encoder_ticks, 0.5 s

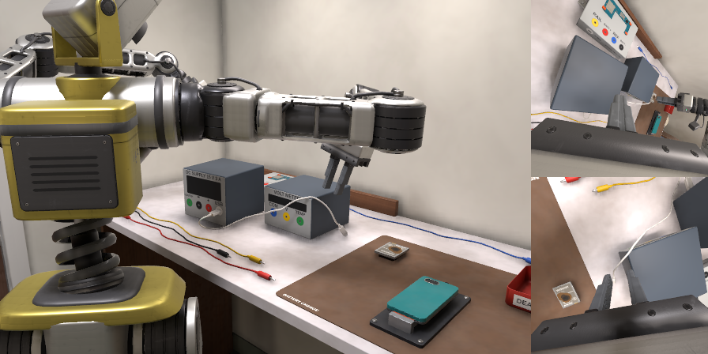R joints 94 118 -92 115 -75 88 52, 228 -475 137, 7 27 -96, 82 54 21, 27. L joints 110 -3 -104 71 -46 50 31, 433 -205 243, -6 -61 -79, -50 -67 55, 0. Torso joints 384. Base. Camera -759 -220 435, 96 -9 -26, -10 -100 0
3113,3394,1001,3353,1195,3054,2638,27,3295,2012,870,2852,1519,2618,2397,0,384,0,0,2048

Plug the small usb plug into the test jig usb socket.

3108,3376,900,3246,1230,2990,2660,27,3297,2012,871,2852,1520,2619,2397,0,383,0,0,2048
